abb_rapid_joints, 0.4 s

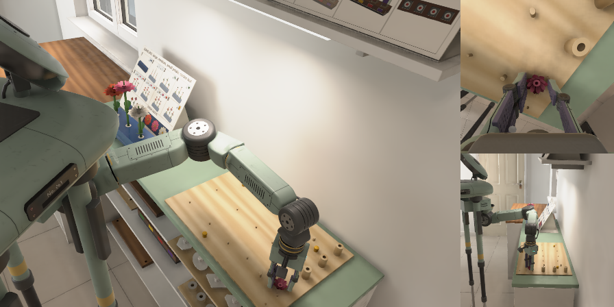R joints 45 103 94 83 76 88 59, 258 -582 38, 0 0 -100, -10 -99 0, 37. Torso joints 613. Base. Camera -362 -563 878, 78 19 -59, 29 -95 7
MoveAbsJ [45.3,103.2,94.2,82.6,76.3,87.6,58.7], vmax, fine, tool0;
g_MoveTo 37.2;
Set_torso [612.6];
Set_base [0.0,0.0,0.0];

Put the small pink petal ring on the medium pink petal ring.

MoveAbsJ [38.8,107.5,89.7,88.4,72.6,90.7,57.7], vmax, fine, tool0;
g_MoveTo 34.3;
Set_base [0.1,0.0,0.0];
